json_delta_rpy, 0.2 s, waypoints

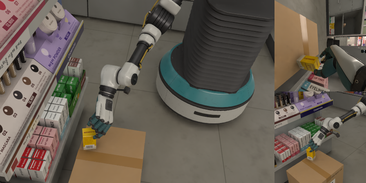R 638 -528 322, 33 -54 -77, 85 53 0, 32, tips 15 14 125, 15 79 125, 6 44 74, -10 40 66, -21 39 60. Camera 1239 -376 1146, -72 -1 -70, -11 99 10

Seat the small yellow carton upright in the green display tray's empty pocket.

{"arm": {"position": {"x": 3.1, "y": -10.2, "z": -8.6}, "rotation": {"roll": 0.4, "pitch": 0.2, "yaw": -0.1}, "thumb": {"thumb_x": -0.3, "thumb_y": -0.3, "thumb_z": -0.5}, "index": {"index_x": -0.1, "index_y": 0.1, "index_z": 0.0}, "middle": {"middle_x": 0.0, "middle_y": 0.1, "middle_z": 0.7}, "ring": {"ring_x": 0.0, "ring_y": 0.0, "ring_z": 0.1}, "little": {"little_x": 0.3, "little_y": 0.3, "little_z": 0.4}}}
